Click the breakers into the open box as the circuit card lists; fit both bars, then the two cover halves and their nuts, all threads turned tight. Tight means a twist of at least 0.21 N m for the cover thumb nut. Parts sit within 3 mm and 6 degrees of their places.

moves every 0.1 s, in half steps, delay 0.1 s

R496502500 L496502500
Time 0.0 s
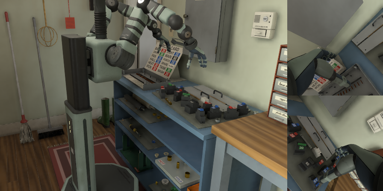C520 R568572567500600500585500553081t513490603i518589604m503590605r489590602e501500586 L536573688500600500416500446081t513510603i518411604m503411605r489410602e449500671

R496496500 L496496500
R498482500e496480500 L498482500e500482498
R498464500e498464500 L498464500e500464498
R496458500e496456500 L496456500e500456498
R496460500e496458500 L496460500e500458500
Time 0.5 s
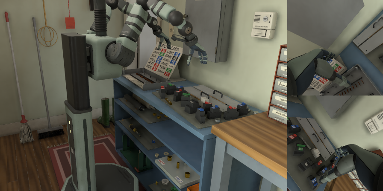C520 R568567567500600500585500553081t513490603i518589604m503590605r489590602e501496586 L536567688500600500416500446081t513510603i518411604m503411605r489410602e448496670

R496468500e500460500 L498470500e502462502
R498484500e502476500 L498486500e502478500
hold
hold
hold
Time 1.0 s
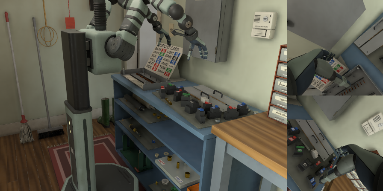C520 R568561567500600500585500553081t513490603i518589604m503590605r489590602e501488586 L536561688499600500416500446081t513510603i518411604m503411605r489410602e449488671

hold
hold
Lm500503500
Li498500500m500520498r500513501
Li496500500m500543483r500537494
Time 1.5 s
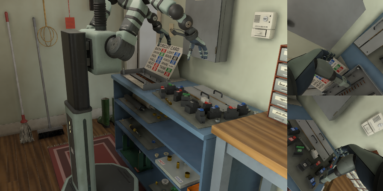C520 R568561567500600500585500553081t513490603i518589604m503590605r489590602e501488586 L536561688500600500416500446081t513510603i517411604m503416605r489412602e449488671

Li495500500m502547463r502553471
Lm502531463r502542456
Lm502512476r502521463
hold
Lm500501495r500501494
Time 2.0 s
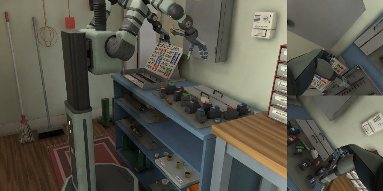C520 R568561567500600500585500553081t513490603i518589604m503590605r489590602e501488586 L536561688500600500416500446060t513511603i513413604m505463566r491467560e449488671

Lr500500496
B501495495
B504485485
B507473473
B510462462
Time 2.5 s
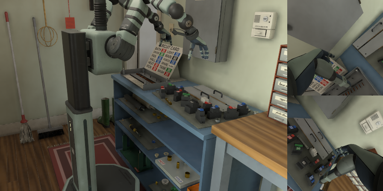C520 R568560562501600499586500550081t513490603i518589604m503590605r489590602e503488582 L540561684500600500414500449060t513511603i513413604m505463563r491467556e452488668

B512453453
B512447447
B512444444
B512446445
B512449448
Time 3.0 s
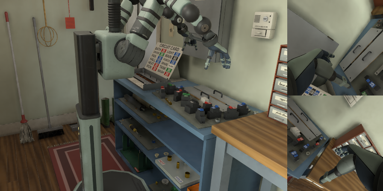C520 R580561508500600500595500531081t513490603i518589604m503590605r489590602e520488542 L579561633500600501405500468060t513511603i513413604m505463563r491467556e489488637

B511456455
B509464464
B506474474
B504486486
hold
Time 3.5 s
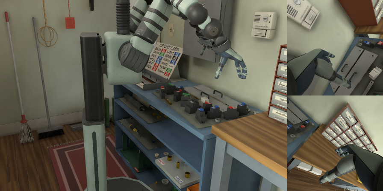C520 R581562477500600500598500519081t513490603i518589604m503590605r489590602e525488521 L595561601499600501402500480060t513511603i513413604m505463563r491467556e505488618

hold
R496500506 L496502506
hold
hold
hold
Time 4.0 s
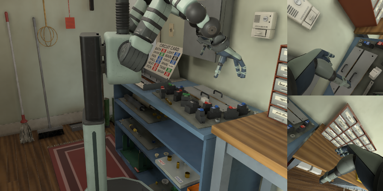C520 R581561478500600500598500519081t513490603i518589604m503590605r489590602e525488519 L594561602500600501402500480060t513511603i513413604m505463563r491467556e507488617

hold
hold
hold
hold
R514510501500508500500 L495518490t500497501i500504501
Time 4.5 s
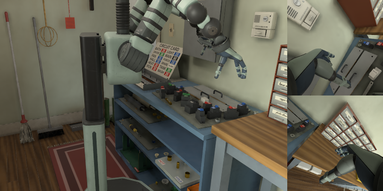C520 R581561478500600500598500519081t513490603i518589604m503590605r489590602e525488519 L594561602500600501402500480060t513511603i513413604m505463563r491467556e507488617

R532518498500516500500 L494536478500498500500t500493501i500507501
R545530488500528500500 L493558464500496500500t500490501i500510500
R548540476500538500500 L490578455500496500500t500489500i500508499
R528542452500542498500 L490592447500494500500t500497501i500501500r500500499
R503542430500544498500 L487598441500494498500t501481500i501513500m500500498r500500498
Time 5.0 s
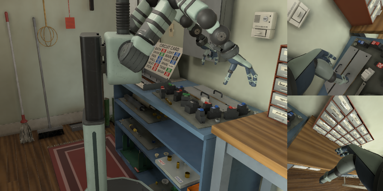C520 R591569472500600500600500491081t513490603i518589604m503590605r489590602e534494521 L593578592500600501403500476043t513499605i513425606m505463563r491467556e514493610

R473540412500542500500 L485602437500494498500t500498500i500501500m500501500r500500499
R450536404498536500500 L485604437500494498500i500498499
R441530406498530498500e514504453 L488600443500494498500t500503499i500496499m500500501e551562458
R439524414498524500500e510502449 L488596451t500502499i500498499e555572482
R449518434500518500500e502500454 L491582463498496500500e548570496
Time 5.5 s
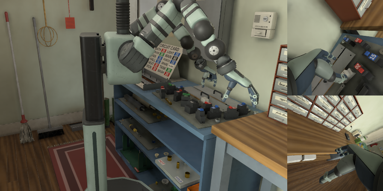C520 R580578447500600500591500459081t513490603i518589604m503590605r489590602e539496509 L590606575501600501404501471037t513494605i513427606m505464563r491467555e529509598

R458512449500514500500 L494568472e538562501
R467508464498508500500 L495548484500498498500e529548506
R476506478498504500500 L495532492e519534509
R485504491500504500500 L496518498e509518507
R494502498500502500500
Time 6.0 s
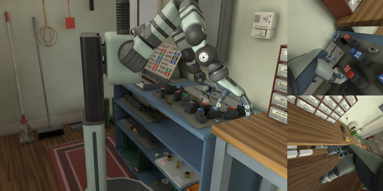C520 R572581438500600500588500453081t513490603i518589604m503590605r489590602e539496501 L590618571501600501405501470038t513495604i513426605m505463563r491467555e536521598

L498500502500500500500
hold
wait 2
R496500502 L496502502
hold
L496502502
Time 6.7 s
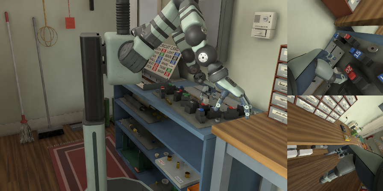C520 R572581437500600500588500452081t513490603i518589604m503590605r489590602e539497501 L590618571501600501405501470038t513496604i513426605m505463563r491467555e536522599

R496502502
hold
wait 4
L485496491500498500500e500498500
L474490480500494500500e502502500
L474500480500494500500e506512500
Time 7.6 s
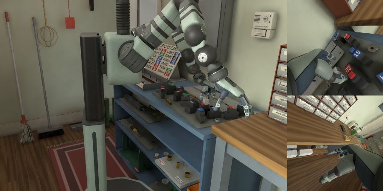C520 R572581438500600500588500452081t513490603i518589604m503590605r489590602e539496501 L588617569501600501405501468038t513496604i513426605m505463563r491467555e537523599

L481512483e508520499
L489512491500498500500e504512502
hold
hold
L496500502
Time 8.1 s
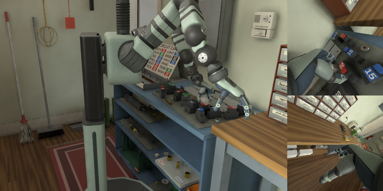C520 R572581438500600500588500452081t513490603i518589604m503590605r489590602e539496501 L585619566501600501406501466038t513496604i513426605m505463563r491467555e538526599

hold
hold
hold
hold
L498514502t500495500i500504500
L496526500t500493500i500506500
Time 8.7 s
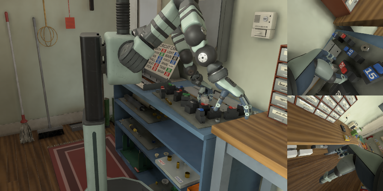C520 R572581437500600500588500452081t513490603i518589604m503590605r489590602e539496501 L585619566501600501406501466038t513495604i513426605m505463563r491467555e538526598

L496532500
L498534502t500495500i500505500
L498530502t500496500i500505500e506520502
L496522502t500501500i500505500e507518508
L498512502500500500500t500501500i500501500
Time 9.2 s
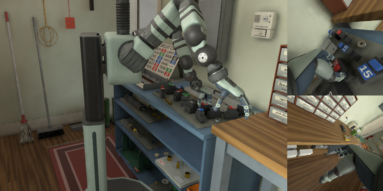C520 R572581437500600500588500452081t513490603i518589604m503590605r489590602e539496501 L584627566501600501406501466027t513488604i513434605m505463563r491467555e540533598

Lt500485498i501515498m500500498r500499499
Lt502468492i503528492m500500497r500500498
Lt504459485i505538483r500500497
Lm500500497r500500498
Lt504459484i506540482m500500497r500500498
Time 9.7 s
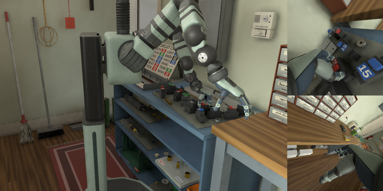C520 R572581437500600500588500452081t513490603i518589604m503590605r489590602e539496501 L584628566501600501406501466024t513486604i514436605m505463560r491466552e540534598

R498500502 Lr500500498
Lm500500497r500500498
hold
Lt505459483m500500498r500499498
Lm500500498r500499498
hold
L498490502
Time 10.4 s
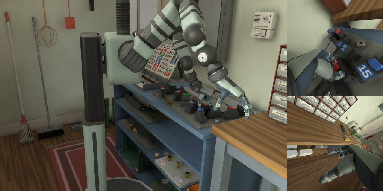C520 R572581437500600500588500452081t513490603i518589604m503590605r489590602e539496501 L584628566500600501406501466023t512486604i513436605m505463555r491465549e540534598

L498470502m500499498r500499499
L498446502
L498426502
L495426510500494500500
L490442529500484500500
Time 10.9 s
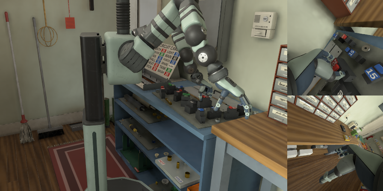C520 R572581437500600500588500452081t513490603i518589604m503590605r489590602e539496501 L584613567501600501407501464024t512486604i513436605m505462553r491464548e537523601

L482462558500468500500
L475482590500448502500e487470519
L468496609500434502500e478460506
L465500619500428500500e478460506
L463500623500426500500e481468514
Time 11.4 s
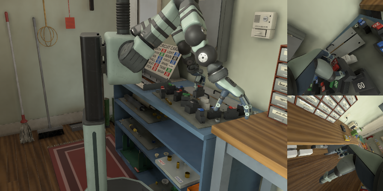C520 R572581438500600500588500452081t513490603i518589604m503590605r489590602e539496501 L578607588500600501430500429024t512486604i513436605m505462553r491464548e534516604

L465500623500426502500e488478527
L465500621500428502500e490484529
L463500623502426500500e493490541
L461500619502428500500e491492545
L457500618500428502500e490494549
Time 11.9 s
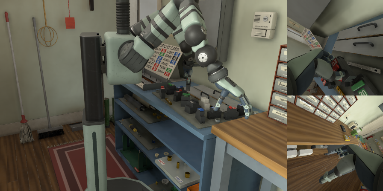C520 R572581438500600500588500452081t513490603i518589604m503590605r489590602e539496501 L569607621500600500494500400024t512486604i513436605m505462553r491464548e531511613

L455498616498428500500e491500561
L451500614500426500500e489502561
L447500612500426500500t506459483r500499499e486502555
L442500609498428500500e481504562
L438498609498428498500
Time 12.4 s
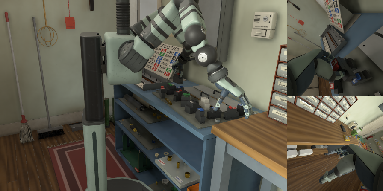C520 R572581438500600500588500452081t513490603i518589604m503590605r489590602e539496501 L556606652500600499560499420024t513486604i513436605m505462553r491464547e528512629

L434500605500428498500e473506562
L428500602500428498500e468506559
L423500598500428496500e461510565
L417502597502426496500
L415506595502428496500e458516559
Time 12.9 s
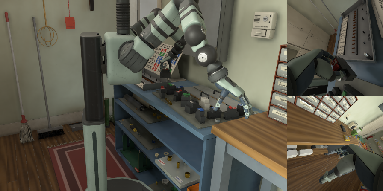C520 R572581438500600500588500452081t513490603i518589604m503590605r489590602e539497501 L535606683505600500599495484024t514486604i513436605m505462553r491463547e517516653

L417516593502430494500e462524555
L420530586502434494500
L431544572502442496500
L452554550502460498500
L470554530502476500500
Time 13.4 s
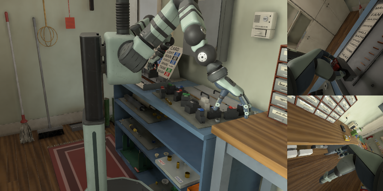C520 R572580438500600500588500452081t513490603i518589604m503590605r489590602e539497501 L516615705509600504591490540024t514486604i513436605m505462553r491463547e508528668

L487542511502490500500
L496526500502496500500
L498510496
L498502496
hold
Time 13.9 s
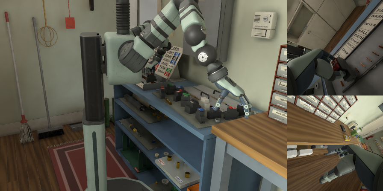C520 R572581438500600500588500452081t513490603i518589604m503590605r489590602e539497501 L515621707508600505589490545024t514486604i513436605m505462553r491463547e508534670

hold
hold
hold
L500500496
hold
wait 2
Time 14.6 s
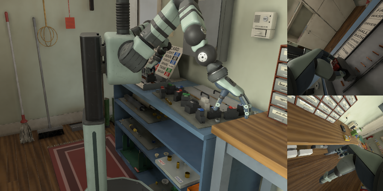C520 R572581438500600500588500452081t513490603i518589604m503590605r489590602e539497501 L515621707508600505589490544024t514486604i513436605m505462553r491463547e508534670

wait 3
L502504496500504498500
L504510494498508496500
L502514496500506496500
L498516496
L494512494
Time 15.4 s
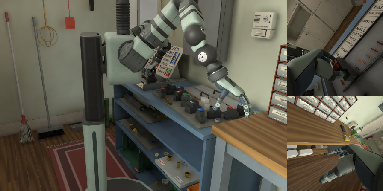C520 R572581438500600500588500452081t513490603i518589604m503590605r489590602e539497501 L516623706511599504590488541024t514486604i513436605m505462553r491463547e507534670

L492506495498500502500
L496506498497500508500t503459483
L502512502495500512500
L504518502493500513500
L504522502495500510500
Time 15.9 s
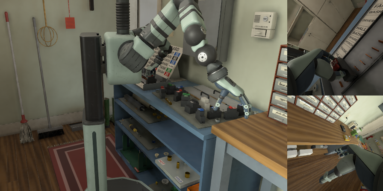C520 R572581438500600500588500452081t513490603i518589604m503590605r489590602e539497501 L516627706503600501591497541024t513486604i513436605m505462553r491463547e513541668

L502520500
L498524498
L498526498
L498528498
hold
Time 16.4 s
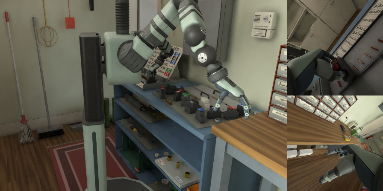C520 R572581437500600500588500452081t513490603i518589604m503590605r489590602e539497501 L516627706501600501591499541024t513486604i513436605m505462553r491463547e516544666

hold
hold
L498520500t503468489i504531489
L498512500t501488498i501511498
L498510498t500501500i501500500
L498506498i502499500
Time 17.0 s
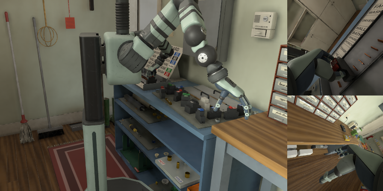C520 R572581438500600500588500452081t513490603i518589604m503590605r489590602e539497501 L516627706501600500591499541025t513487604i512436605m505462553r491463547e516544666

L498502498t500501500
L498496498i500499500
L498478498t500502500i500498501
L500462496500502500500t500507500i500494501m500501503r500501502
L511460481500512500500t500509500i500490500m500501506r500502505
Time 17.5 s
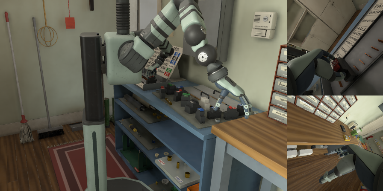C520 R572580438500600500588500452081t513490603i518589604m503590605r489590602e539497501 L516624706501600500591499541029t513489604i513432605m505462553r491463547e516540666

L527464462500524500500t500507500i500492500m500501507r500502506
L551470436500544500500t499503500i499496500m500501506r500502506
L568480414500560500500t499500500i499501500m500500504
L577486402500568500500i500502500r500500503
L578492398500570500500t500499500
